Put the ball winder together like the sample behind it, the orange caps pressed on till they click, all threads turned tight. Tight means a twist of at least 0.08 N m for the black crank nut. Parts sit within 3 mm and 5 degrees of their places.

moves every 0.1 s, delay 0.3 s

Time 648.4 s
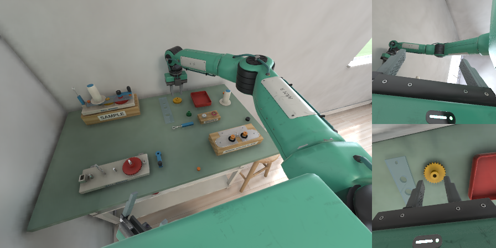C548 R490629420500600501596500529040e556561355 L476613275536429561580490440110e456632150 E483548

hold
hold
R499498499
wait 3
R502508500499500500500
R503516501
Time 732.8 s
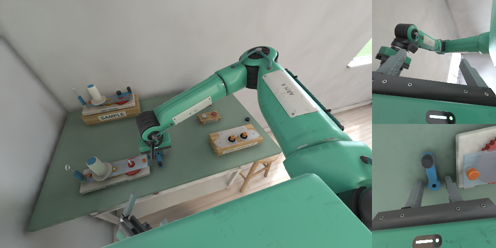C548 R473640329497600510404500472044e556555355 L476613275536429561580490440110e456633151 E483548

R500499499500500500460
R501499499500500500477
hold
hold
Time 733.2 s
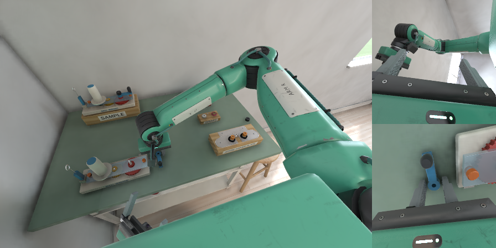C548 R473641329497599510404500472023e556555355 L476613275536429561580490440110e456633151 E483548

hold
R499485499500497500500
R496470497499493500500
R489465492499480499500e496478498
R483467487498465498500e488480497
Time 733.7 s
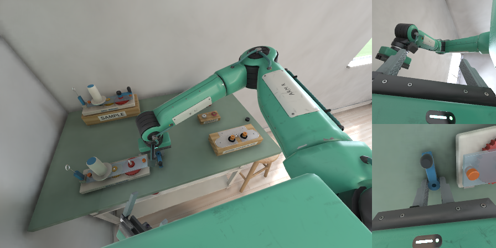C548 R473640329497599510404500472023e556555355 L476613275536429561580490440110e456633151 E483548

R477473484498456497500
R475481482498453498500
R475485482498451497500
R476485483499450497500
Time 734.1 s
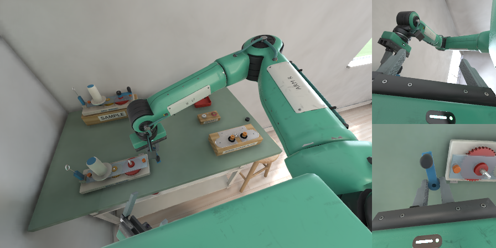C548 R468627326496600507417500444023e554547354 L476613275536429561580490440110e456633151 E483548

R476486483499450497500
R478490484500454497500
R485502489500468498500
R492513494500482499500
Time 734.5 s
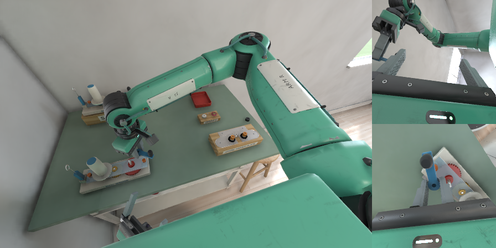C548 R457619319497600501477500403023e543545352 L476613275536429561580490440110e456633151 E483548

R498511498
hold
R501500499
R501500499500499500500
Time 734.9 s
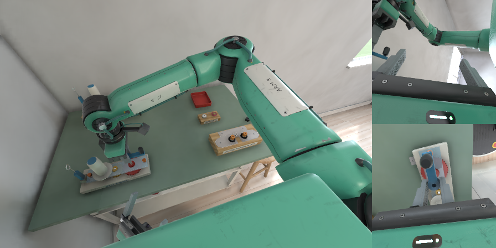C548 R450620314500600500527500404023e534548351 L476613275536429561580490440110e456633151 E483548

hold
hold
hold
hold
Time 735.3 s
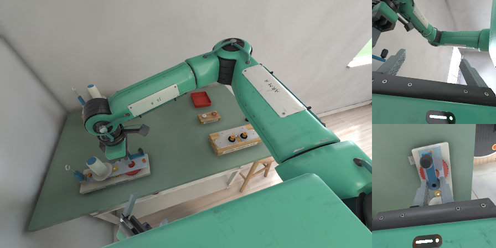C548 R450621314500600500529500404023e533548351 L476613275536429561580490440110e456633151 E483548

hold
R501499499
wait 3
R501500499500501500500
R501501499500502500500e501497500
R501503499
R501503499
R501504499
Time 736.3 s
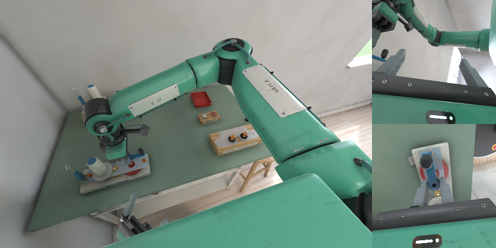C548 R450621314500600500528500404023e534548351 L476613275536429561580490440110e456633151 E483548

R500504500
R500504500
R501504499
R501504499
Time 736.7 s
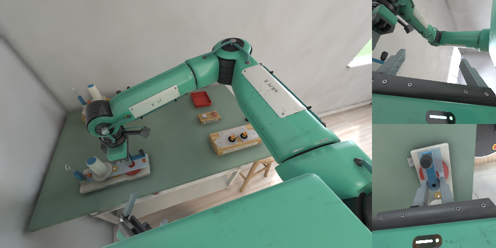C548 R450623314500600500527500404023e533548351 L476613275536429561580490440110e456633151 E483548

R501504499
R501504499
R501504499
R500504499
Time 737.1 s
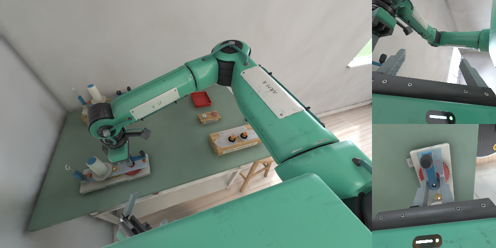C548 R450625314500600500527500404023e533549351 L476613275536429561580490440110e456633151 E483548

R500504499
R501504500
R501504500
hold
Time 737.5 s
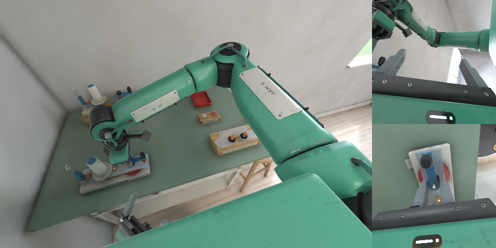C548 R450628314500600500527500404023e533551351 L476613275536429561580490440110e456633151 E483548

hold
hold
R501499499501500500510
R501499499501500500509
hold
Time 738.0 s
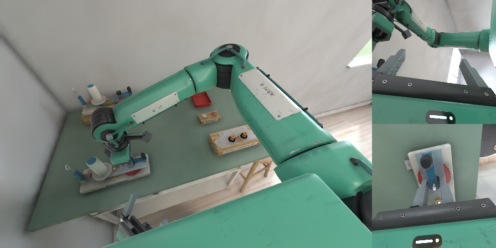C548 R450629314500600500527500404023e533552351 L476613275536429561580490440110e456633151 E483548

hold
R501492499
R502479500
R508470503
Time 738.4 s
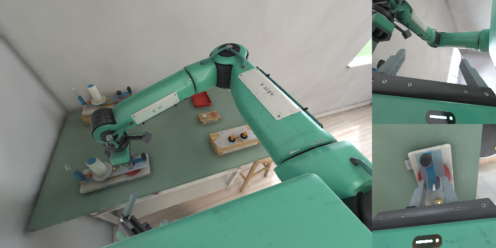C548 R450629314500600500527500404032e532552351 L476613275536429561580490440110e456633151 E483548

R519467508
R531474515
R541486520
R547495522500500500503
